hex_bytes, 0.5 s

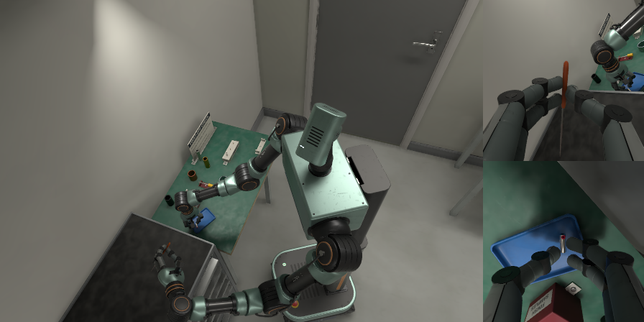R -413 1490 689, 1 100 0, -92 1 -38, 6, tips 0 -12 145, 12 11 146, -12 11 146. L -407 1105 408, -39 22 90, 69 71 13, 0, tips 0 10 146, 12 -7 146, -12 -7 146. Base. Camera 1533, -10 81 57, 99 12 0

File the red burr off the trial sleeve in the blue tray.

8007FD85C800800800F1D800800800800800800800800800800800800800800800FEF800800800800800800800800800800800800
